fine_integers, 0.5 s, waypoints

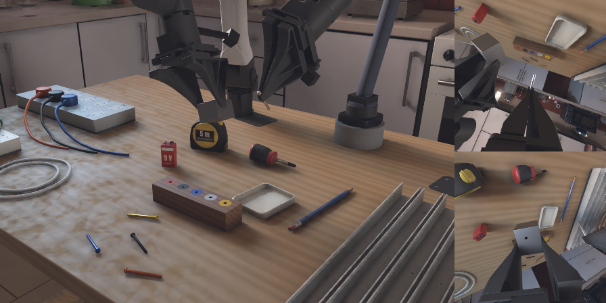R 335 -82 135, 8 42 -91, -34 87 37, 40. L 312 17 169, 83 -8 -56, -3 98 -18, 3. Camera 834 503 377, -62 -68 -39, -74 67 0
33546,-8198,13491,-4750,28883,6128,3980,31231,1700,16918,-1338,21615,-1763,285

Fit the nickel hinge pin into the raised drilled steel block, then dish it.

33554,-8211,13484,-4753,28883,6128,2956,27048,-2842,18538,4603,18811,-1986,0
